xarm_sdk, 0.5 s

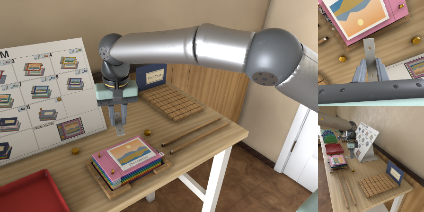R 606 372 80, 3 -4 -100, 38 92 -2, 21. Camera 51 685 536, 65 -54 -53, -61 -79 6
arm.set_servo_cartesian([605.6, 372.2, 79.6, -178.7, 2.2, 157.6])
arm.set_gripper_position(164)

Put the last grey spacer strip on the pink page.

arm.set_servo_cartesian([521.1, 451.1, 85.8, -177.3, 3.2, 174.5])
arm.set_gripper_position(126)
